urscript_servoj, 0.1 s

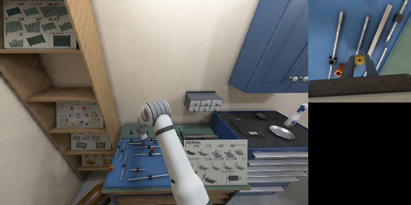R joints -23 50 91 1 39 -91, 605 233 874, 0 1 -100, 92 39 0, 24. Torso joints 564. Base. Camera 14 148 1619, 86 -2 -51, -2 -100 0
servoj([-0.4013, 0.8732, 1.5901, 0.0130, 0.6782, -1.5840])
rq_move(200)
set_torso([0.564])
set_base([0.000, 0.000, 0.0000])

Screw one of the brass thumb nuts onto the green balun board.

servoj([-0.2910, 0.8296, 1.6545, 0.0127, 0.6594, -1.8338])
rq_move(255)
